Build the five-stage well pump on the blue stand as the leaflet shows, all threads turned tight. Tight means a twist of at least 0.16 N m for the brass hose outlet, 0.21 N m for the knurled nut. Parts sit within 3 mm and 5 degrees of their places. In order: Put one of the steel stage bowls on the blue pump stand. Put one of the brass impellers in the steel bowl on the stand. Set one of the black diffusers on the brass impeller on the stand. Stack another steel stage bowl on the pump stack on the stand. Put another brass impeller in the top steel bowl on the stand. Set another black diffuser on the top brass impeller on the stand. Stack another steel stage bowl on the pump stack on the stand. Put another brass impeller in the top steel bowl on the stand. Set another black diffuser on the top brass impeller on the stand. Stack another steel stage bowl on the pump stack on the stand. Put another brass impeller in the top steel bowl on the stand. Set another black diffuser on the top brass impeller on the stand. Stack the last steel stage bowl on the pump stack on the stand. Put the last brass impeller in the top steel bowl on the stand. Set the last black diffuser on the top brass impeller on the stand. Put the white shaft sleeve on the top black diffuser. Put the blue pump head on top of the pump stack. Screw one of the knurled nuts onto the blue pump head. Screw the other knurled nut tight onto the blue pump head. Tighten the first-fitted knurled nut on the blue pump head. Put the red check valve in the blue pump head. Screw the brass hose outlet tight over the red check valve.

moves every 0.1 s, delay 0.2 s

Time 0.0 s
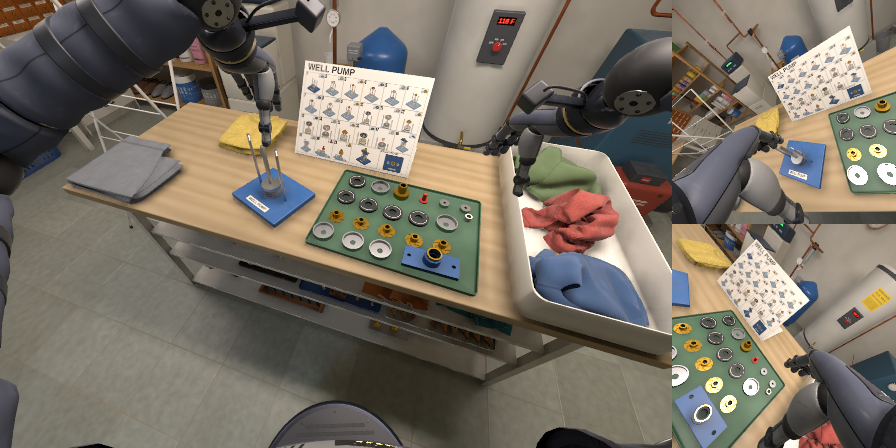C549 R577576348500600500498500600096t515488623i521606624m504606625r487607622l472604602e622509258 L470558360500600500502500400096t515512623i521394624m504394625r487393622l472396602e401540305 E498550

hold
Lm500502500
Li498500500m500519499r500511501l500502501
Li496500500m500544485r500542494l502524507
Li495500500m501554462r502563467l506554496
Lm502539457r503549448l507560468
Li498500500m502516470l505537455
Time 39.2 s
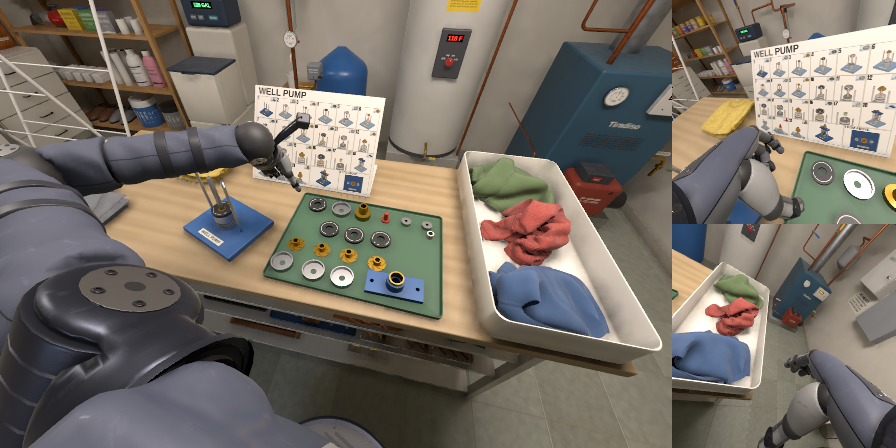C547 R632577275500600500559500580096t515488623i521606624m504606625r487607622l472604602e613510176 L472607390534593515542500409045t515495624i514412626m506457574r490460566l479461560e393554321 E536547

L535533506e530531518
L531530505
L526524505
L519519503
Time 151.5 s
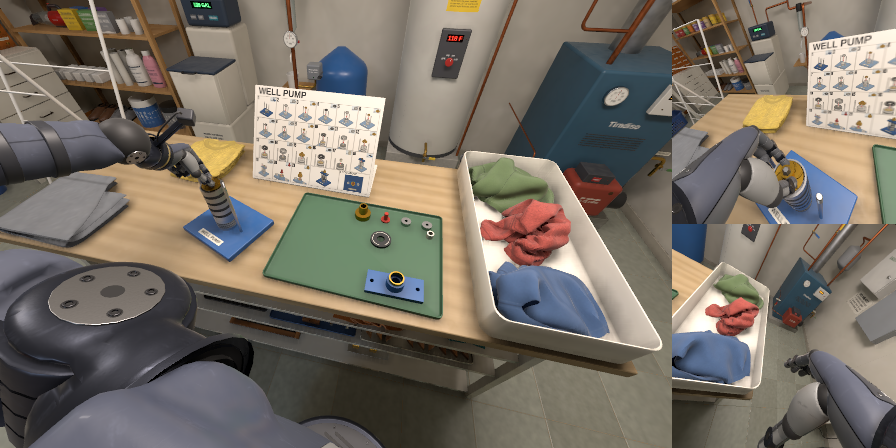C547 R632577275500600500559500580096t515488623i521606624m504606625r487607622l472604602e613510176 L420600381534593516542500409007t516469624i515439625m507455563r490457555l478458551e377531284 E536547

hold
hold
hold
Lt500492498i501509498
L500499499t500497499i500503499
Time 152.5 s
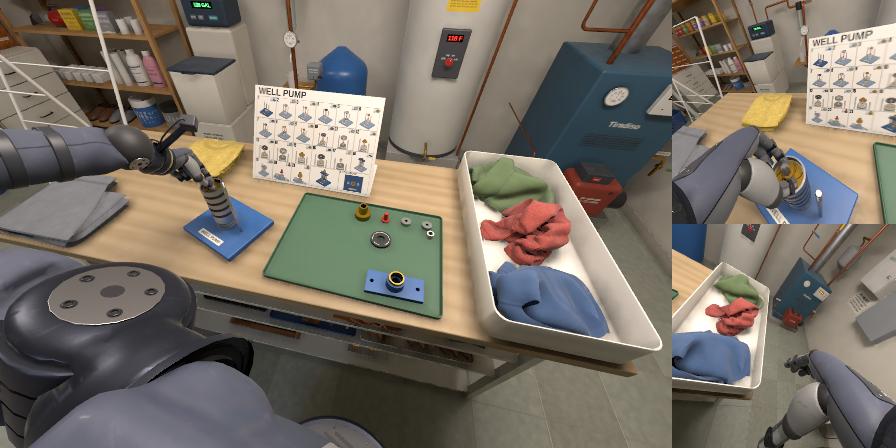C547 R632577275500600500559500580096t515488623i521606624m504606625r487607622l472604602e613510176 L421601381534593515542500409010t516471624i515437626m507455563r490457555l478458551e377531284 E536547

L505461499500502500500t500518500i500480500m500501504l500501503e500495492
L523473499500508500500t500518500i500480499m500502507r500502507l501502505
L541489499500514500500m499500506r500500504l500500503
L551501499500518500500m499500506r500500504l500500503
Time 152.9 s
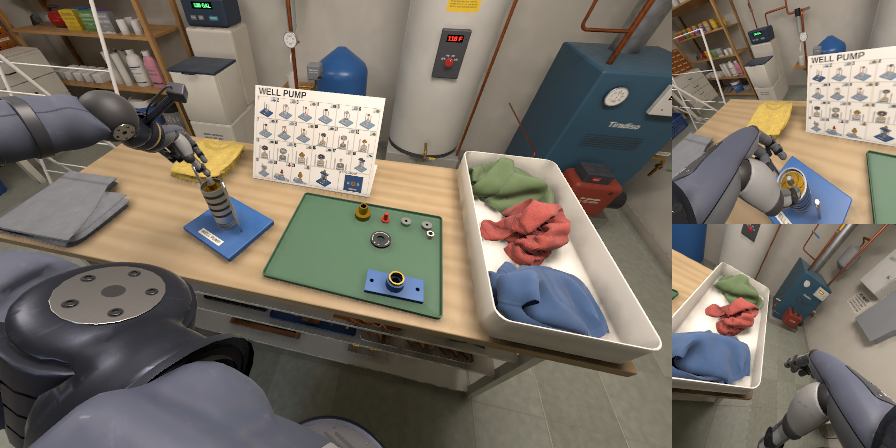C547 R632577275500600500559500580096t515488623i521606624m504606625r487607622l472604602e613510176 L422587381534593515540500408032t516486624i515421626m507456567r490459559l478459554e377528281 E536547

L554506498500518500500i500498500l500500502
L554508497500518500500m500500502r500500502
L553509497500518500500t499501500r500500502l501500501
L552512498500518500500l501500501
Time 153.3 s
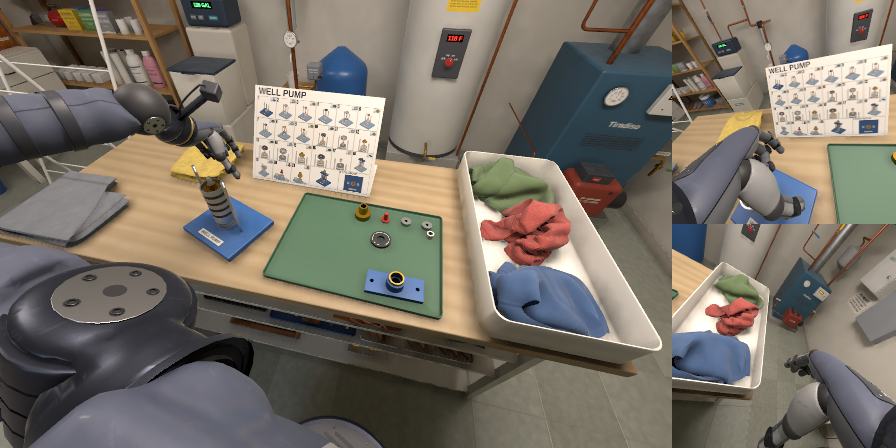C547 R632577275500600500559500580096t515488623i521606624m504606625r487607622l472604602e613510176 L444587380537593506516500401045t516494624i515412625m506457574r490459564l478460557e378531289 E536547

L551515498500517499500r500501501
L551519498500517499500l500501501
L550522497501517500500
L548525497501516500500
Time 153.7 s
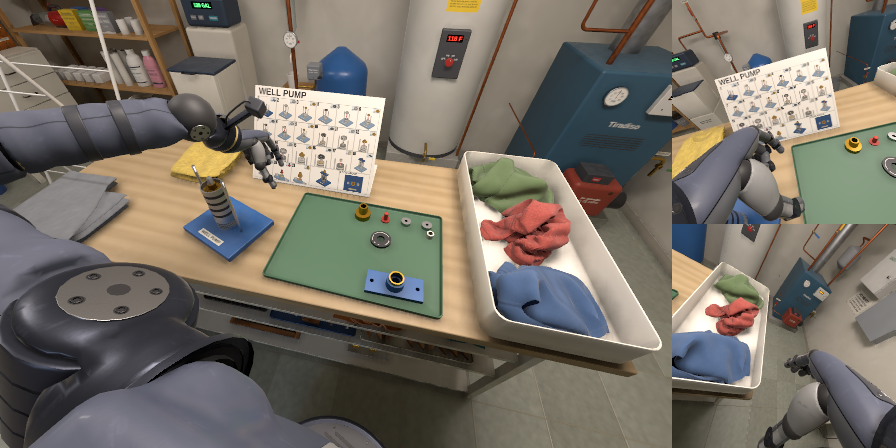C547 R632577275500600500559500580096t515488623i521606624m504606625r487607622l472604602e613510176 L464592378537593497492500400046t515495624i515412625m506457574r490459566l479460558e382539303 E536547

L546526498500515499500
L545529498500515499500
L545531497500515500500
L544531497500515500500
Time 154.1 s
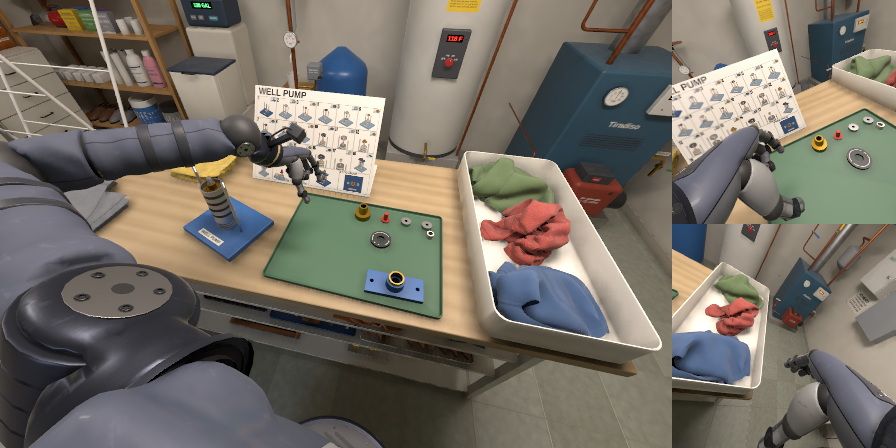C547 R632577275500600500559500580096t515488623i521606624m504606625r487607622l472604602e613510176 L487604377535593487466500406046t515495624i515412625m506457574r490460566l478461559e390550318 E536547

L544530498500514500500
L543530498501514500500e532526522
L542529497501514500500
L537524498500512499500
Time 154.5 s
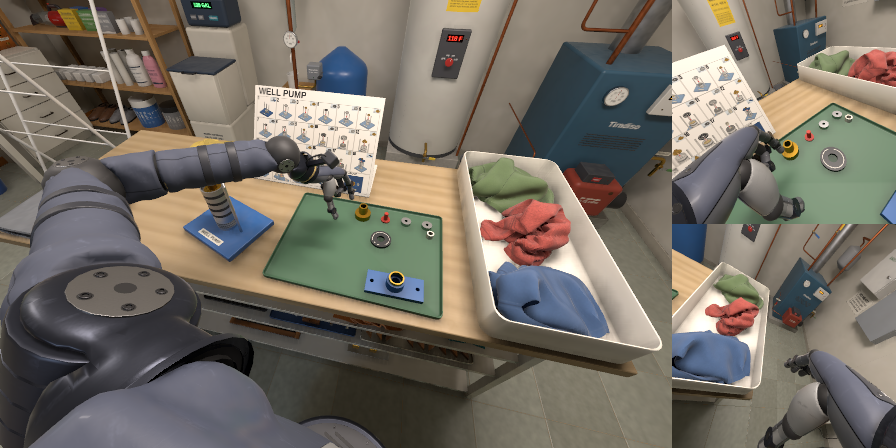C547 R632577275500600500559500580096t515488623i521606624m504606625r487607622l472604602e613510176 L506617375531593479446499416046t515495624i515412625m506457574r490460566l478461559e403564329 E536547

L531521498500510499500
L523517499501508500500
L517512499501505500500
L509505499500503500500
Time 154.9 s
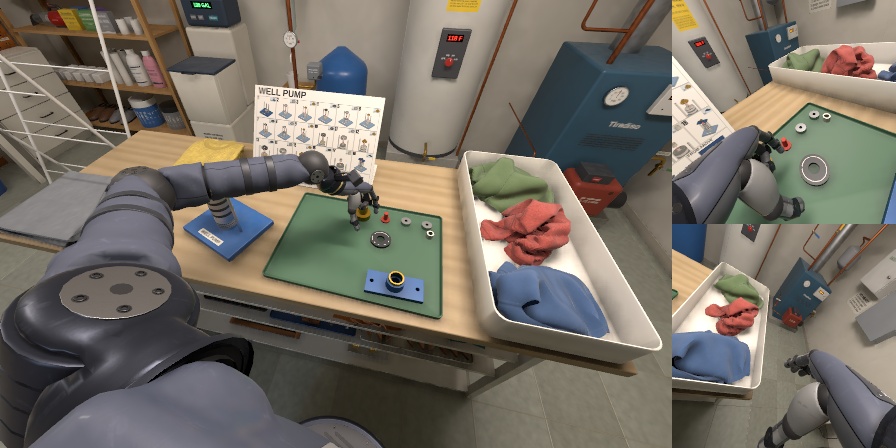C547 R632577275500600500559500580096t515488623i521606624m504606625r487607622l472604602e613510176 L521628374527593474432500427046t515495624i515412625m506457574r490460566l478461559e416573336 E536547

L503501500500501500500
hold
hold
L499500500
hold
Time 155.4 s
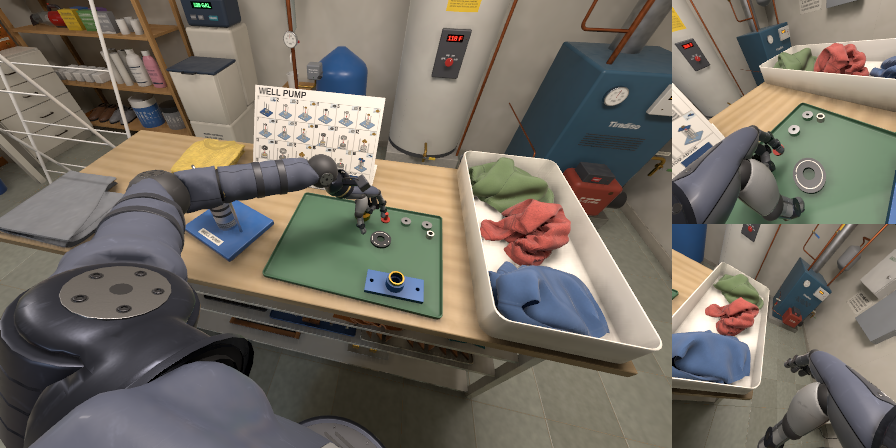C547 R632577275500600500559500580096t515488623i521606624m504606625r487607622l472604602e613510176 L524630374526593474429500429046t515495624i515412625m506457574r490460566l478461559e421576338 E536547

hold
hold
L506507493
L512514487
L514517486
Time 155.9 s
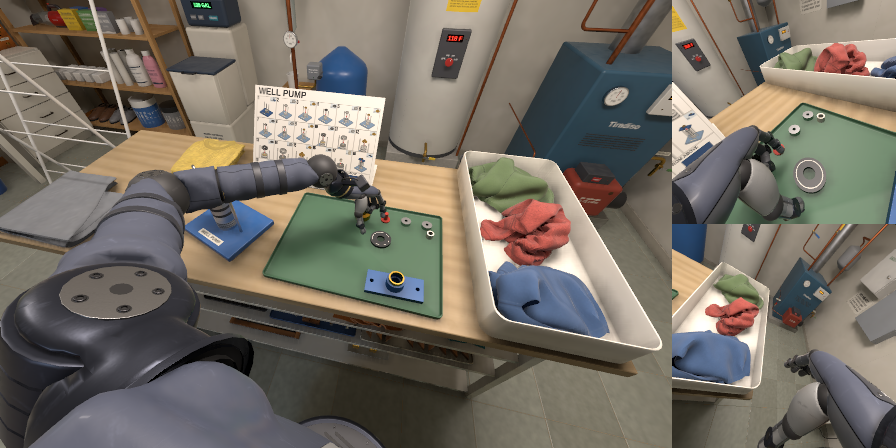C547 R632577275500600500559500580096t515488623i521606624m504606625r487607622l472604602e613510176 L524630374526593474429500429046t515495624i515412625m506457574r490460566l478461559e421576338 E536547

L511516490
L506515494
L502512496
L500507498
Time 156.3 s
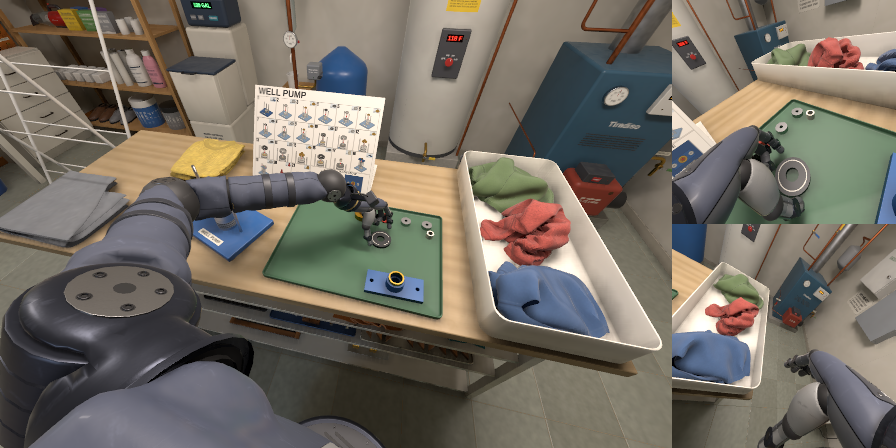C547 R632577275500600500559500580096t515488623i521606624m504606625r487607622l472604602e613510176 L529637369526593474429500429046t515495624i515412625m506457574r490460566l478461559e424580338 E536547

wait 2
L500500500
Lt500496500i500506500
Lt500495500
Lt500495500i500506500
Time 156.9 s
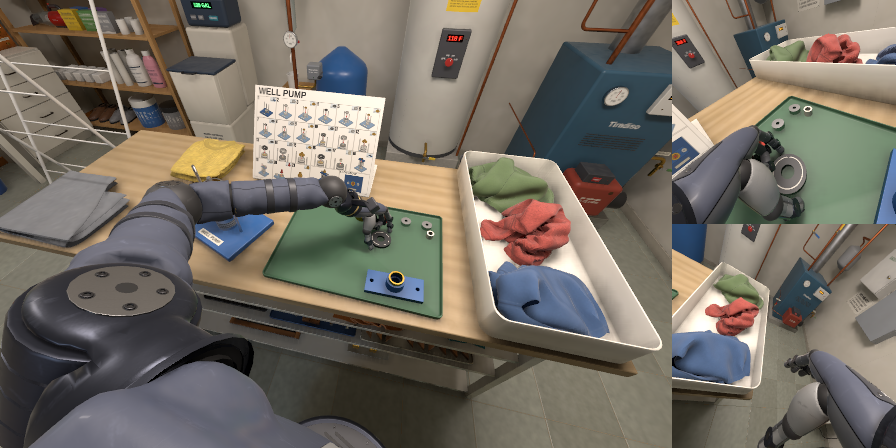C547 R632577275500600500559500580096t515488623i521606624m504606625r487607622l472604602e613510176 L530640368526593474429500429046t515495624i515412625m506457574r490460566l478461559e425582337 E536547

Lt500496500i500506500
Lt500496500
Lt500499500i500501500
Lt500494500i500506500m500500499r500500499
Lt501488499i501511499m500500497r500500497l501500498
L500498500t501485499i501514499
L500488500m500500497r500500497l501499497
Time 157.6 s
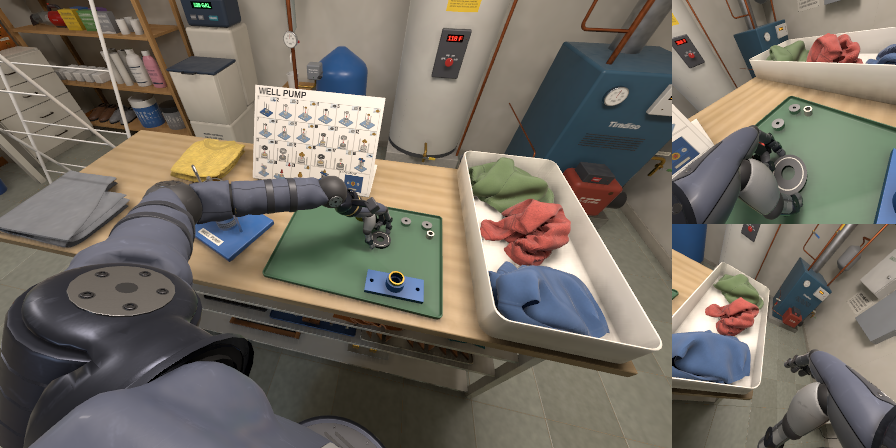C547 R632577275500600500559500580096t515488623i521606624m504606625r487607622l472604602e613510176 L530640368526593474429500429037t515490624i515420625m506457574r490460566l478461559e425582337 E536547

L499476501500499499500t501484498i501516498m500500497r500500497
L494466501500498499500m500500497r500500497l500500498
L486462501499496500500m500500497r500500497l500500498
L474461503499492500500
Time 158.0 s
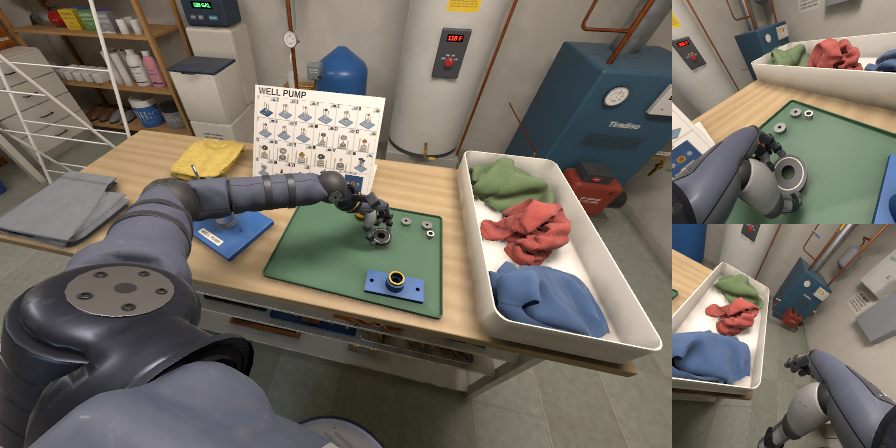C547 R632577275500600500559500580096t515488623i521606624m504606625r487607622l472604602e613510176 L530635368527593474430501429035t515488624i515420625m506457570r490460562l479460556e424580338 E536547

L464465503500489500500m501500497r500499497l500499498
L457468504500487500500
L454471504500485500500m500500497l500499498
L452472504499485500500m500499498r499499498
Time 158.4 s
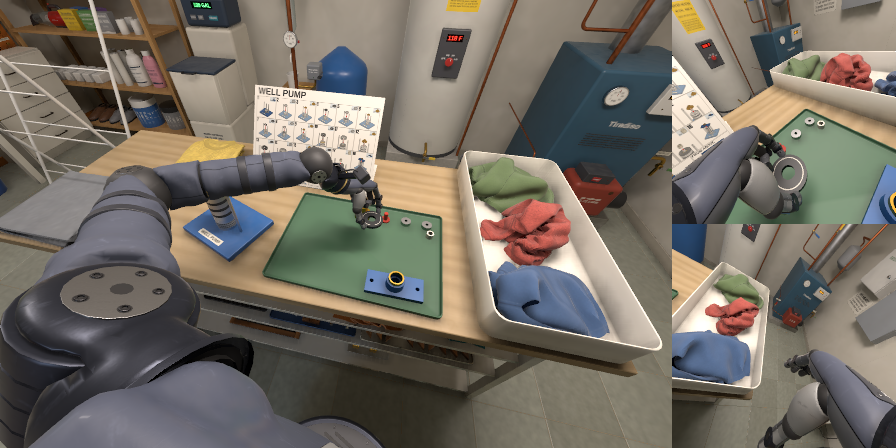C547 R632577275500600500559500580096t515488623i521606624m504606625r487607622l472604602e613510176 L522621369529593476436500423034t515488624i514420625m506457567r490460559l479460554e413571335 E536547

L453472504499485500500
L453471505500485500500
L453472505500486500500m500499499r500498499l500499499
L452473505500485500500
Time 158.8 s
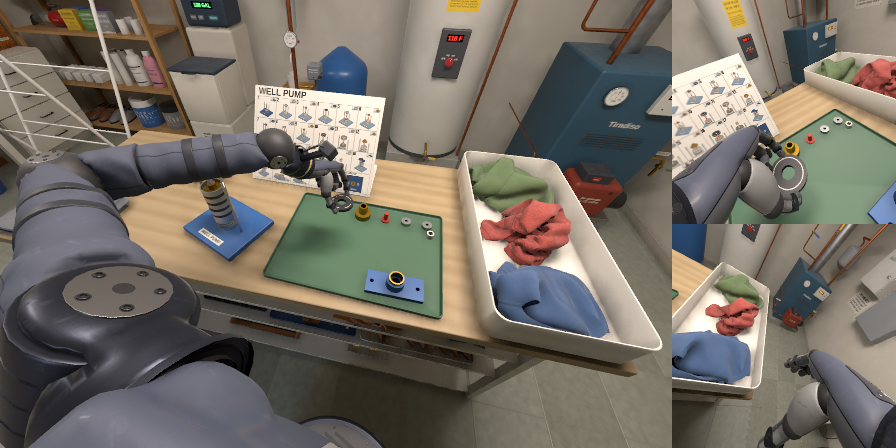C547 R632577275500600500559500580096t515488623i521606624m504606625r487607622l472604602e613510176 L500607372535592484457500410035t515488624i514420625m507456564r490459556l478459552e398559326 E536547

L451476504499484500500
L450479504499484501500e480475465
L448482505500484501500e483478464
L447486505500484500500e486480464
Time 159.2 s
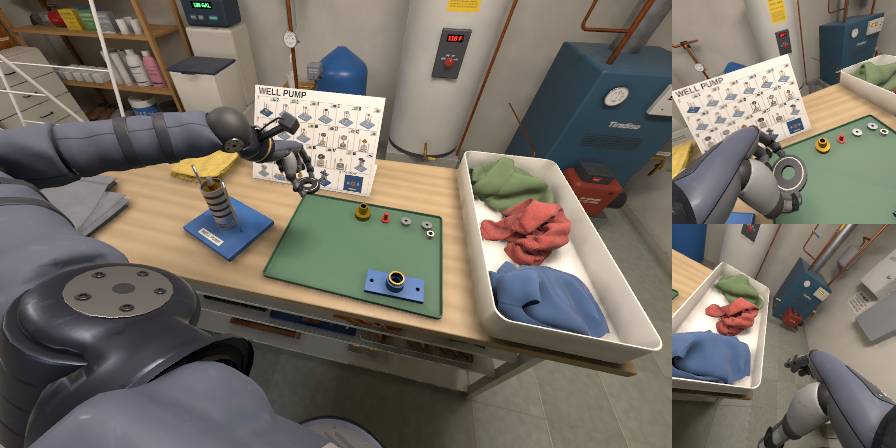C547 R632577275500600500559500580096t515488623i521606624m504606625r487607622l472604602e613510176 L482596374537592492476501403035t515488624i514420625m507455563r490457556l478458551e387544312 E536547

L447490505500483500500
L446493505500483500500
L446496505500483501500
L447497505500483500500
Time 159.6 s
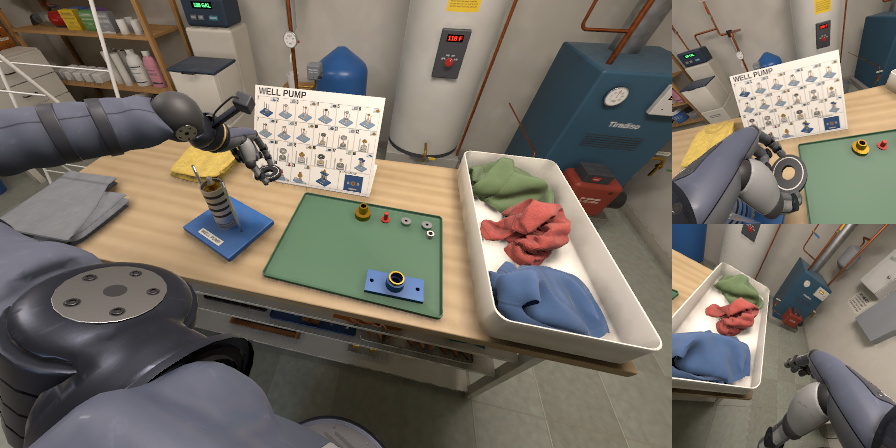C547 R632576275500600500559500580096t515488623i521606624m504606625r487607622l472604602e613510176 L457589377538592502504500400035t515488624i514420625m507455563r490457556l478458551e380535296 E536547

L449498505500483500500
L454499505499485501500
L462500504499488501500
L473504503500491500500
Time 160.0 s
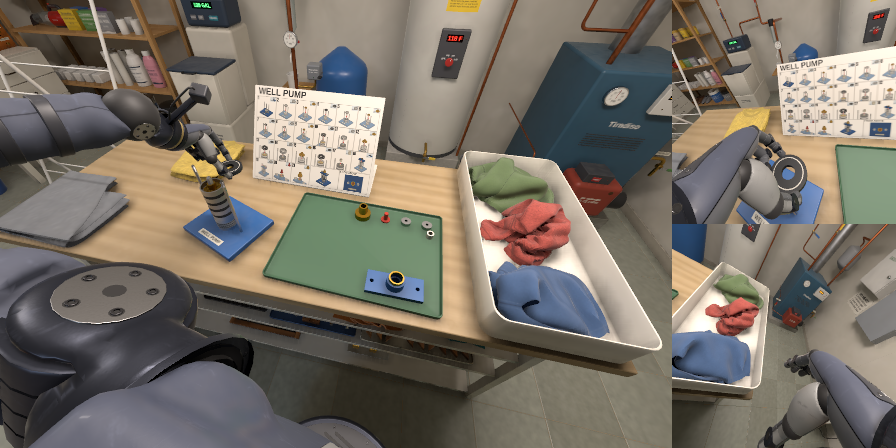C547 R632577275500600500559500580096t515488623i521606624m504606625r487607622l472604602e613510176 L434587379537592511529500404035t515488624i514420625m507455563r490457556l478458551e378529284 E536547

L483506502500494500500
L492505501
L498502500
Lt500485499i502516498
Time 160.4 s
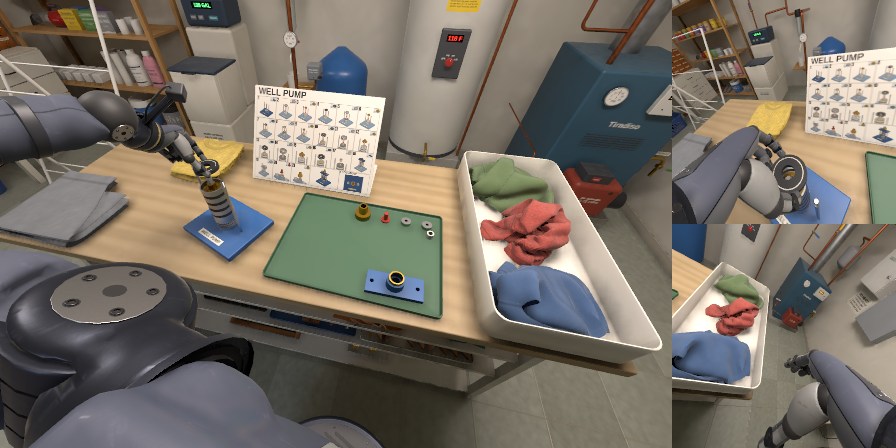C547 R632577275500600500559500580096t515488623i521606624m504606625r487607622l472604602e613510176 L422588381535592516541500409035t515488624i514420625m507455563r490457556l478458551e378528281 E536547

hold
L500501500
L500505500
L499511500500500501500
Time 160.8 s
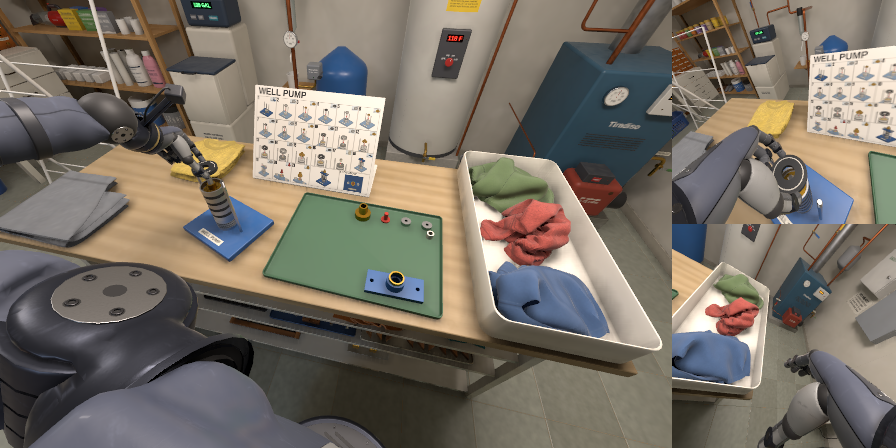C547 R632577275500600500559500580096t515488623i521606624m504606625r487607622l472604602e613510176 L420589381534593516542500409035t514488624i515421625m507455563r490457556l478458551e378527281 E536547

L499513500
L500512500
L500512500
L500513500
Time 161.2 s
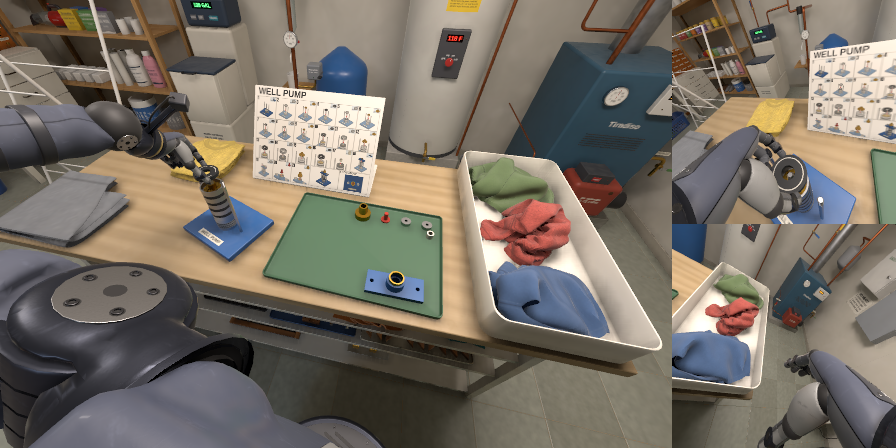C547 R632577275500600500559500580096t515488623i521606624m504606625r487607622l472604602e613510176 L420593381534593516542500409035t514488624i515421626m507455563r490457556l478458551e378528282 E536547

L500513500
L501511500
L500508500
L500506499
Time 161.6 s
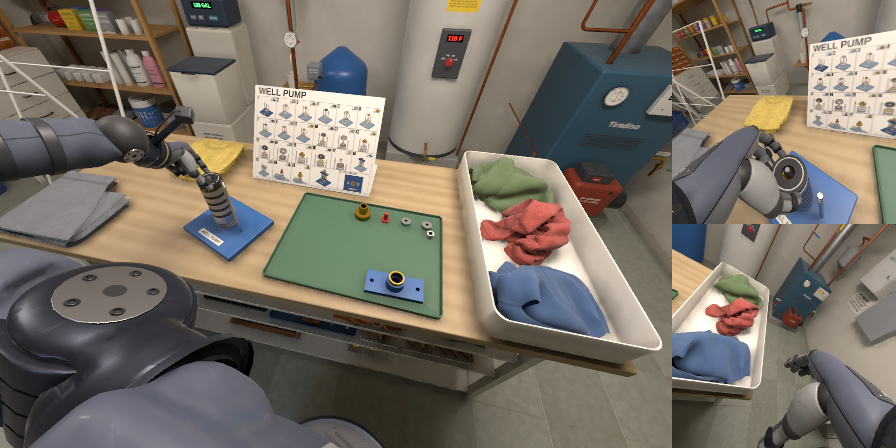C547 R632577275500600500559500580096t515488623i521606624m504606625r487607622l472604602e613510176 L420599381534593516542500409035t514488624i515421626m507455563r490457556l478458551e378529283 E536547

L500503499t502485498
hold
hold
Lt501492499i501508499
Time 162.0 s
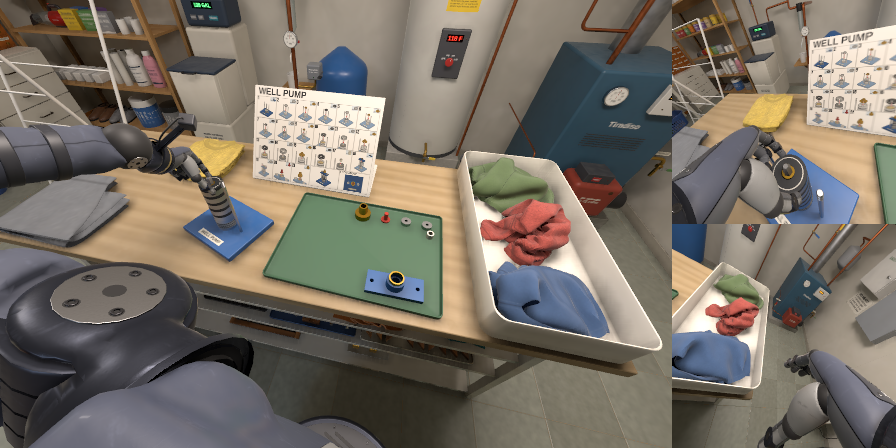C547 R632577275500600500559500580096t515488623i521606624m504606625r487607622l472604602e613510176 L420601381534593516542500409036t514488624i515420625m507455563r490457556l478458551e378530284 E536547

L500500500t499500500i500501500
L500499500t500502500i500499500
L500496500t500503500i500498500
L500487500t500504500i500497500e499500495
L500476500t500506500i500493500m500501503r500501502l500501501
L502466500t501504500i500494500m500501506r500504503l501503503
L507463499500502500500i500497500r500501505l500501504
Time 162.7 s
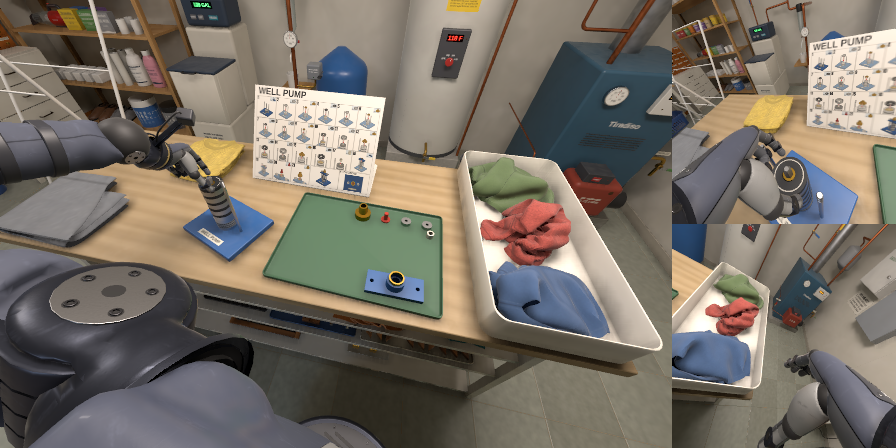C547 R632577275500600500559500580096t515488623i521606624m504606625r487607622l472604602e613510176 L420599381534593516542500409040t514491624i515417626m507455563r490457556l478458551e377530283 E536547

L524474500500507500500t501500500m500500506r500501504l500501503
L542490501500512500500m500500505r500499505l500499504
L552501501500515500500m500501505l501501504
L553504501500516500500r500499503l501501504
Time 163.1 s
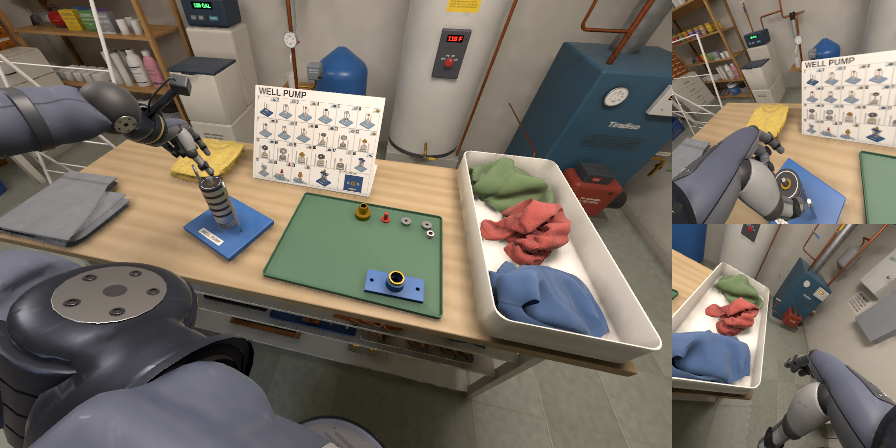C547 R632576275500600500559500580096t515488623i521606624m504606625r487607622l472604602e613510177 L427585381535593514536500407046t515495624i515412626m507456570r490459561l478460555e378528282 E536547

L553505500500516500500r500500502
L553505500500515500500
L553505500500515499500r500501501
L553507500500515499500
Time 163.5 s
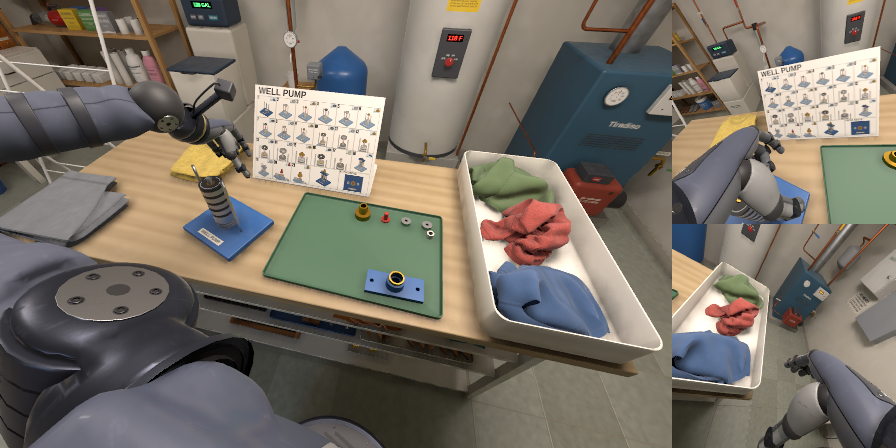C547 R632576275500600500559500580096t515488623i521606624m504606625r487607622l472604602e613510176 L450587380536593505514500401045t515495624i515412626m507457574r490459565l479461559e380532293 E536547

L553510500500515500500
L552511501501515500500
L552512501501515499500
L551514500500515499500
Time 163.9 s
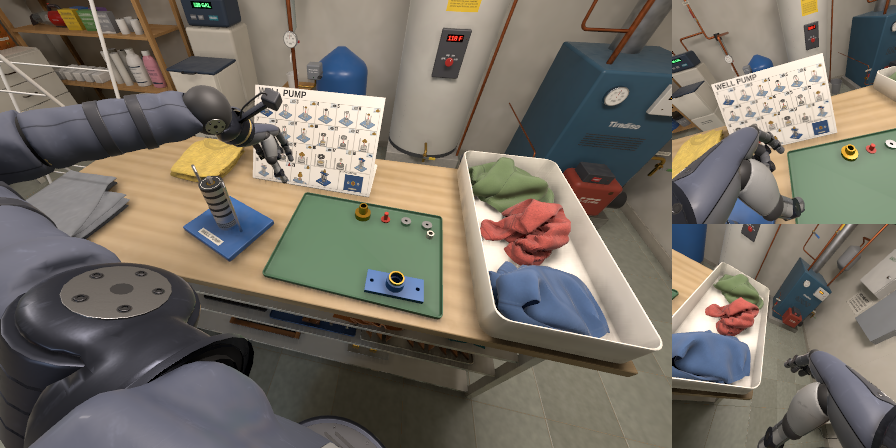C547 R632576275500600500559500580096t515488623i521606624m504606625r487607622l472604602e613510176 L473590380537593497491500400045t515495624i515412626m507457574r490460566l479461560e385542309 E536547

L551517500500515500500
L551519500500514500500e532530531
L550520500500514500500e532526527
L549521499500514500500
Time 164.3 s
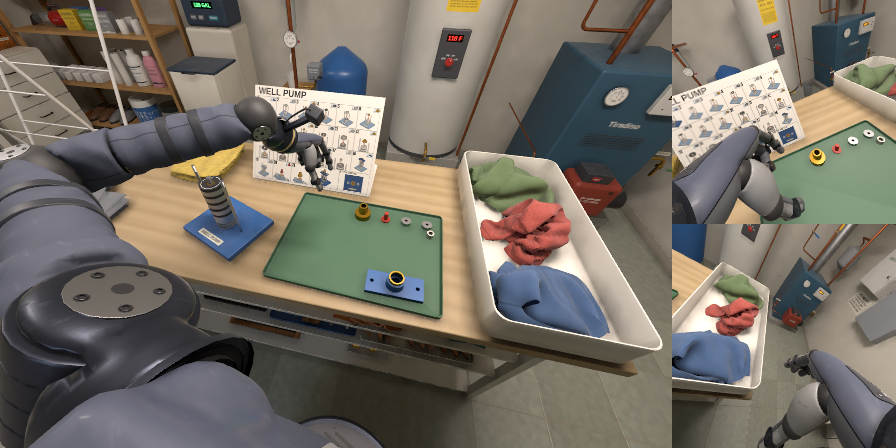C547 R632576275500600500559500580096t515488623i521606624m504606625r487607622l472604602e613510176 L495597380535593489469500405045t515495624i515412626m507457574r490460566l479461560e396556324 E536547

L548523499501514500500
L548523500501513499500
L547524500500513499500
L547524500500513500500
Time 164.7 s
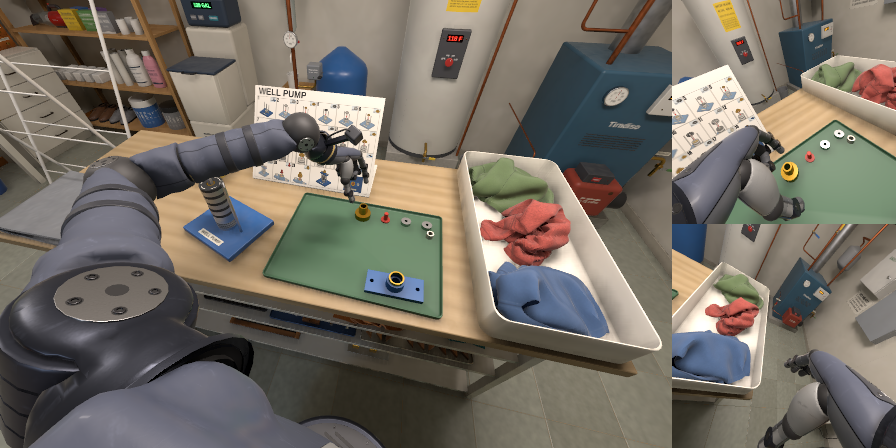C547 R632577275500600500559500580096t515488623i521606624m504606625r487607622l472604602e613510176 L516607379532593482450500414045t515495624i515412626m507457574r490460566l479461560e411568335 E536547

L548524500501513500500
L548524500501513500500
L546524500500513500500
L544522500500513499500
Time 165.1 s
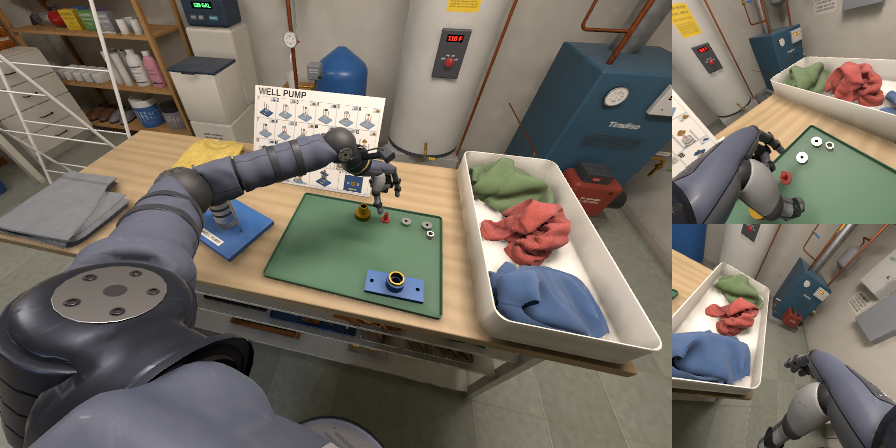C547 R632577275500600500559500580096t515488623i521606624m504606625r487607622l472604602e613510176 L536617379528593475434500425045t515495624i515412626m507457574r490460566l479461560e430577341 E536547

L539520499501511499500
L533516499501509500500
L525512500500507500500e529502500
L518509500500505499500
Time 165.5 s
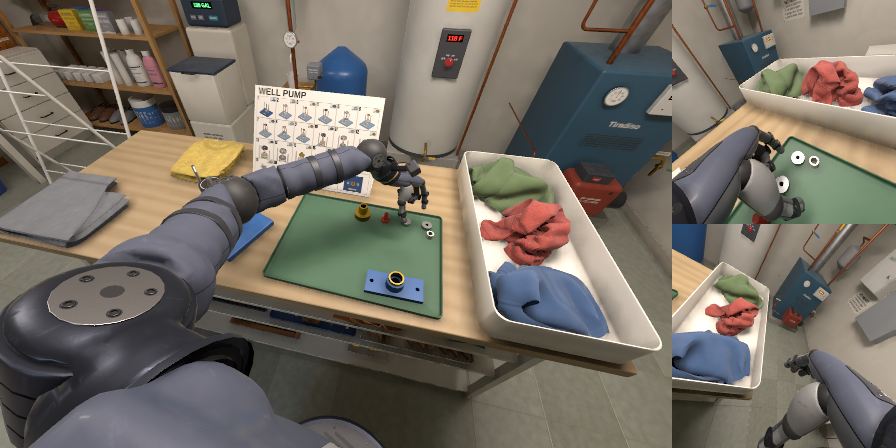C547 R632577275500600500559500580096t515488623i521606624m504606625r487607622l472604602e613510176 L554626378523593471421500439045t515495624i515412626m507457574r490460566l479461560e450583343 E536547

L509505501
L503501500
hold
hold
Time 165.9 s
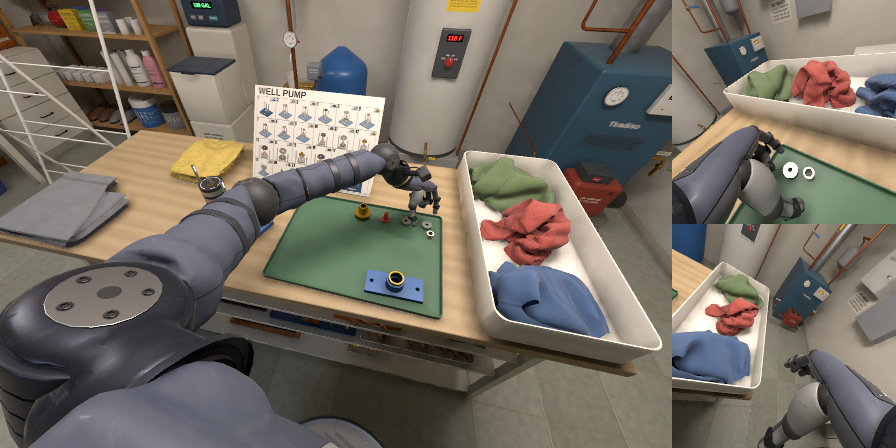C547 R632577275500600500559500580096t515488623i521606624m504606625r487607622l472604602e613510176 L561630378521593469417500444045t515495624i515412626m507457574r490460566l479461560e459584343 E536547

hold
hold
L505508493500498501500t500491500i500508500
L510515485500497501500t500488500i500511500
L511517483500497500500t500488500i500511500
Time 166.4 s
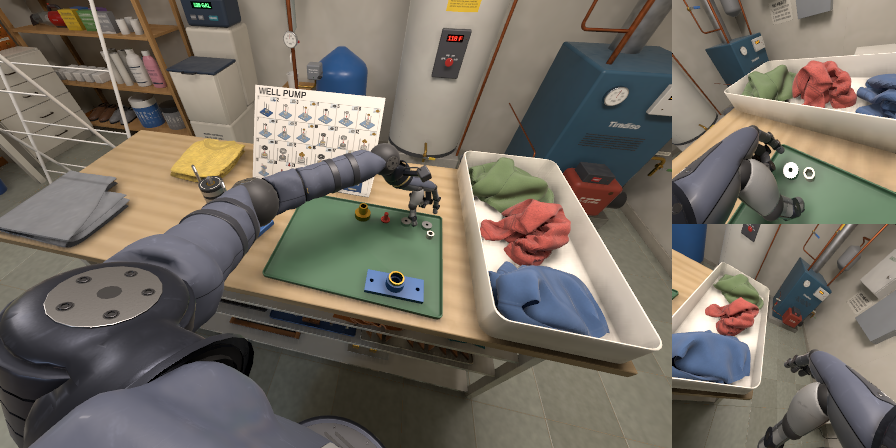C547 R632577275500600500559500580096t515488623i521606624m504606625r487607622l472604602e613510176 L561629378522593469417501444045t515495624i515412626m507457574r490460566l479461560e459584343 E536547

L508516487500497500500t500490500i500511500
L505515492t500492500i500505500
L502512496t500499500i500505500
L500508499t500498500
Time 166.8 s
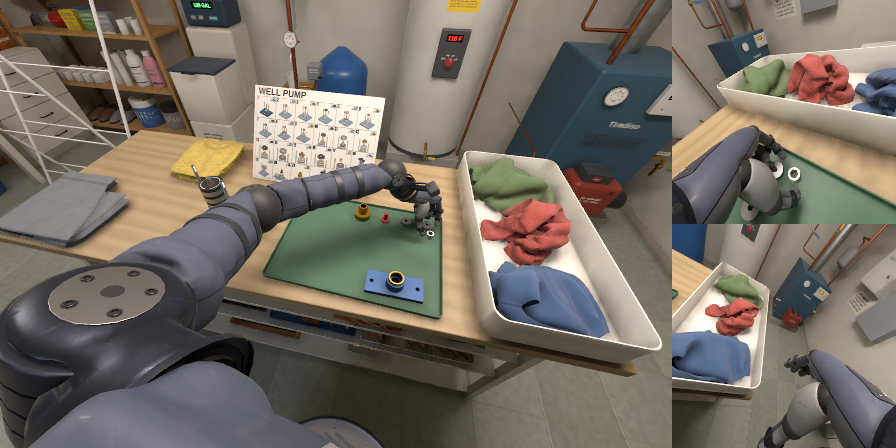C547 R632577275500600500559500580096t515488623i521606624m504606625r487607622l472604602e613510176 L564635373522593470420500440027t515483624i515424626m507457574r490460566l479461560e461588341 E536547

Li500506499
Lt500498500i500501500
Li500499500
Lt500496500i500503500
